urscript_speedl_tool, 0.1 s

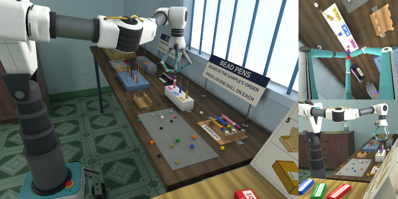R 134 394 1023, 0 100 0, -78 0 63, 9, tips 0 -10 167, 10 6 167, -11 6 166. Base. Camera 506, 0 46 89, 100 0 0

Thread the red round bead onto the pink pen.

speedl(in_tool([-0.004, -0.005, 0.048, 0.00, 0.00, 0.00]), a=5)
rq_move(255)
set_thumb([0.000, 0.000, 0.000])
set_index([0.000, 0.000, 0.000])
set_middle([0.000, 0.000, 0.000])
set_base([0.000, 0.000, 0.00])
